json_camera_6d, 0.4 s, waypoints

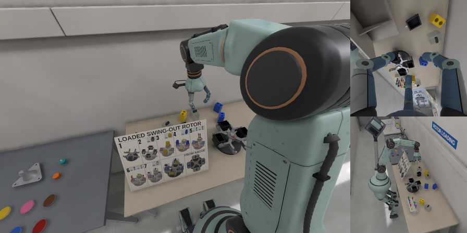R 112 -77 605, 20 66 73, 49 -71 51, 68, tips 0 -42 147, 36 21 146, -36 21 147. Base. Camera 683, 0 -69 -73
{"arm": {"position": [0.112, -0.077, 0.605], "rotation": [-0.848, -0.258, 0.462, 0.492, -0.707, 0.508], "gripper": 0.068, "thumb": [0.000, -0.042, 0.147], "index": [0.036, 0.021, 0.146], "middle": [-0.036, 0.021, 0.147]}, "base": [0.000, 0.000, 0.000]}

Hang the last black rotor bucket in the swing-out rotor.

{"arm": {"position": [0.074, -0.049, 0.667], "rotation": [-0.551, -0.490, 0.676, 0.816, -0.486, 0.313], "gripper": 0.068, "thumb": [0.000, -0.042, 0.147], "index": [0.036, 0.021, 0.146], "middle": [-0.036, 0.021, 0.147]}, "base": [0.000, 0.000, 0.000]}
